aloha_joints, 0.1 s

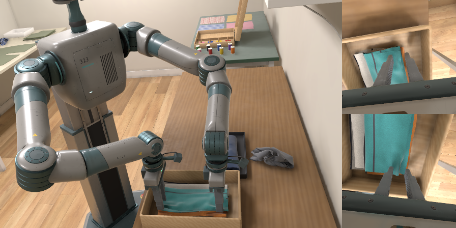R joints 75 32 -100 110 71 -77 47, 523 -118 53, 0 1 -100, 56 -83 -1, 32. L joints 80 6 -103 62 87 -73 91, 696 -3 53, 0 0 -100, 56 -83 0, 32. Torso joints 785. Base. Camera 1209 -621 895, -65 58 -50, 71 69 -13
[1.388, 0.104, -1.792, 1.080, 1.520, -1.271, 1.596, 0.25, 1.312, 0.552, -1.753, 1.913, 1.247, -1.348, 0.821, 0.25, 0.785, 0.000, 0.000, 0.000]

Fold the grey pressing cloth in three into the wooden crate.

[1.399, 0.087, -1.806, 1.056, 1.541, -1.267, 1.588, 0.25, 1.319, 0.563, -1.749, 1.910, 1.258, -1.349, 0.804, 0.25, 0.785, 0.000, 0.000, 0.000]
